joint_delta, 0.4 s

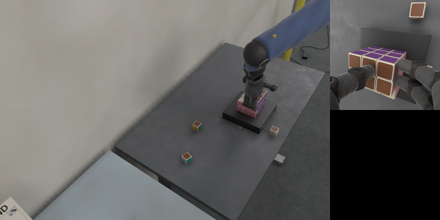R joints 130 29 -135 118 -76 9 62, 708 -296 143, 12 -38 -92, -22 89 -40, 34, tips 0 -29 176, 15 29 178, -15 27 178. Torso joints 575. Base. Camera 199 557 1013, 59 -41 -70, -64 -77 -8

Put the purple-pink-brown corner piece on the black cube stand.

R520523497502542539485503t500498500i500501500m500501500 B500500500
